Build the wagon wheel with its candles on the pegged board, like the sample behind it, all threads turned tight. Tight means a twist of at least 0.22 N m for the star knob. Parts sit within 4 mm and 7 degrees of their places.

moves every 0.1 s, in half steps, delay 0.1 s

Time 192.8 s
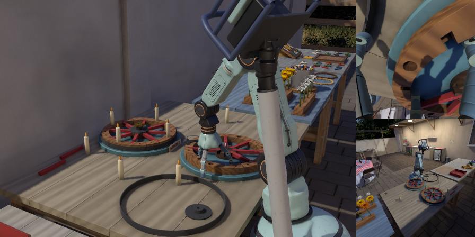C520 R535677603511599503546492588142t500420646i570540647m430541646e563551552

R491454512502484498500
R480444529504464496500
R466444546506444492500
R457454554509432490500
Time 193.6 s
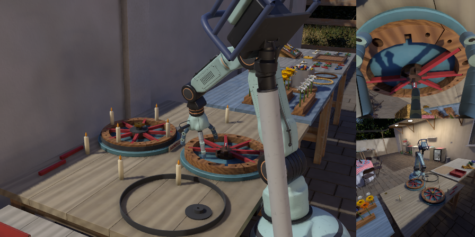C520 R522659620514597520475484596142t500420646i570540647m430541646e561552552

R441480549511432485500
R439482547511432485500
R438484545511434483500
R436484543513434481500
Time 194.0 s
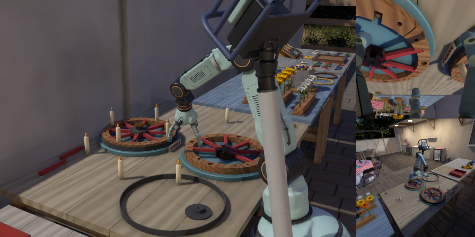C520 R509654631511593534430483569142t500420646i570540647m430541646e556555556

R432486540513434479500
R430486536513434479500
R428484534513436479500
R426484532515436477500
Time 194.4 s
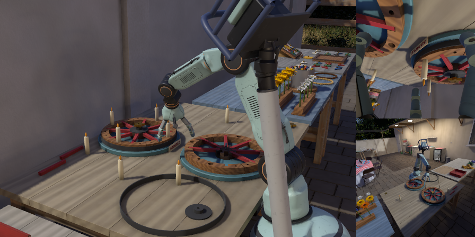C520 R493651639506588547404493526142t500420646i570540647m430541646e549558560

R424484530517436475500
R423484524517436475500
R421484522519436473500
R419484520520438471500
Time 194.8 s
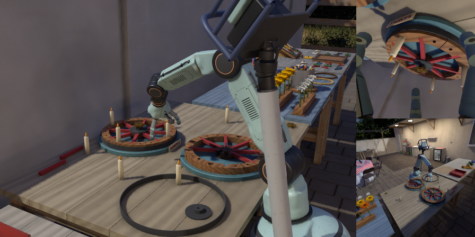C520 R476647646497582558403512478142t500420646i570540647m430541646e542563563

R417484516522440471500
R417484512524440471500
R415484508524440469500
R416484504526442469500
